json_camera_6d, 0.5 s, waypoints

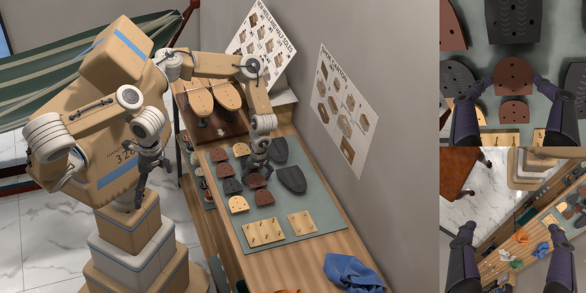R -180 109 1455, -2 70 71, 51 -61 61, 126, tips 0 -74 146, 0 74 147. L 144 133 2090, -1 70 71, 96 -20 22, 68, tips 0 43 147, 0 -42 147. Base. Camera 1619, 1 -70 -72
{"right": {"position": [-0.180, 0.109, 1.455], "rotation": [-0.862, -0.372, 0.345, 0.507, -0.610, 0.609], "gripper": 0.126, "thumb": [0.000, -0.074, 0.146], "index": [0.000, 0.074, 0.147]}, "left": {"position": [0.144, 0.133, 2.090], "rotation": [-0.296, -0.685, 0.666, 0.955, -0.202, 0.217], "gripper": 0.068, "thumb": [0.000, 0.043, 0.147], "index": [0.000, -0.042, 0.147]}, "base": [0.000, 0.000, 0.000]}

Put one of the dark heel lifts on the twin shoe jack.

{"right": {"position": [-0.180, 0.109, 1.455], "rotation": [-0.862, -0.372, 0.345, 0.507, -0.611, 0.608], "gripper": 0.126, "thumb": [0.000, -0.074, 0.146], "index": [0.000, 0.074, 0.147]}, "left": {"position": [0.140, 0.105, 2.073], "rotation": [-0.296, -0.685, 0.666, 0.955, -0.202, 0.216], "gripper": 0.053, "thumb": [0.000, 0.039, 0.146], "index": [0.000, -0.035, 0.146]}, "base": [0.000, 0.000, 0.000]}
